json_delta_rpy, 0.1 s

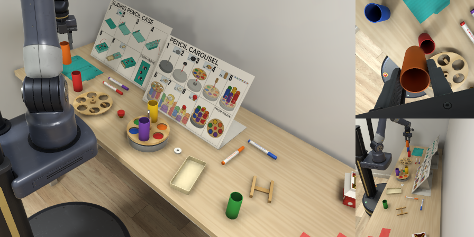R 324 343 212, 0 0 -100, 92 -39 0, 38. Base. Camera -305 -831 907, 59 50 -63, 69 -72 7

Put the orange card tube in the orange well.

{"arm": {"position": {"x": 4.0, "y": -18.8, "z": 1.8}, "rotation": {"roll": -0.3, "pitch": 0.4, "yaw": -3.9}, "grip": 0.32}}
